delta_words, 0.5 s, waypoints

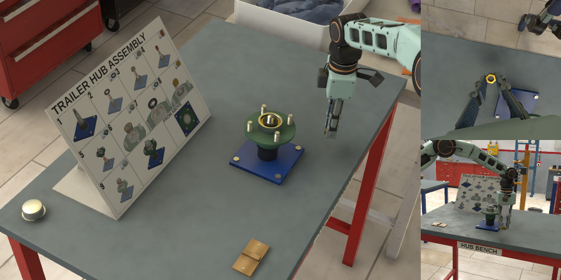R 299 1005 1133, 0 100 1, -9 1 -100, 23. Base. Camera 1076, 0 68 73, 100 0 0

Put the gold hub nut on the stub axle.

R left 29 up 70 near 8 ccw 25 close 23
